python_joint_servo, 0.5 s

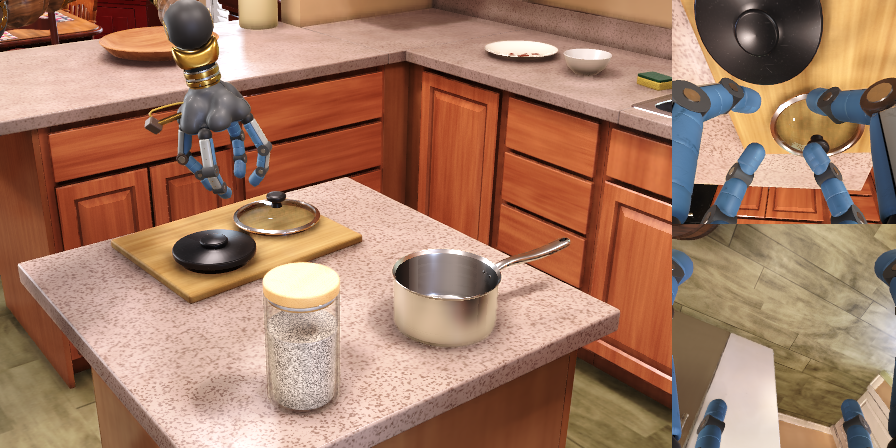R joints -41 105 73 118 74 99 140, 563 -370 368, 9 5 -99, 77 -64 4, 195, tips 0 -110 179, 109 0 179, 0 109 179, -109 0 179. L joints 104 94 -96 143 75 -82 60, 402 496 144, 15 14 -98, -93 -31 -18, 63, tips 0 41 179, 41 0 179, 0 -41 179, -41 0 179. Torso joints 382. Camera 1319 -663 708, -47 78 -41, 86 52 0
right.servo_j([-0.714, 1.841, 1.268, 2.055, 1.288, 1.734, 2.445])
right.gripper.move(0.195)
right.move_thumb(0.000, -0.110, 0.179)
right.move_index(0.109, 0.000, 0.179)
right.move_middle(0.000, 0.109, 0.179)
right.move_ring(-0.109, 0.000, 0.179)
left.servo_j([1.807, 1.632, -1.682, 2.503, 1.311, -1.433, 1.051])
left.gripper.move(0.063)
left.move_thumb(0.000, 0.041, 0.179)
left.move_index(0.041, 0.000, 0.179)
left.move_middle(0.000, -0.041, 0.179)
left.move_ring(-0.041, 0.000, 0.179)
torso.move(0.382)

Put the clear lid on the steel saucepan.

right.servo_j([-0.714, 1.840, 1.269, 2.053, 1.289, 1.734, 2.447])
left.servo_j([1.864, 1.876, -1.822, 2.489, 1.233, -1.140, 0.927])
left.move_thumb(0.000, 0.042, 0.179)
left.move_index(0.042, 0.000, 0.179)
left.move_ring(-0.042, 0.000, 0.179)
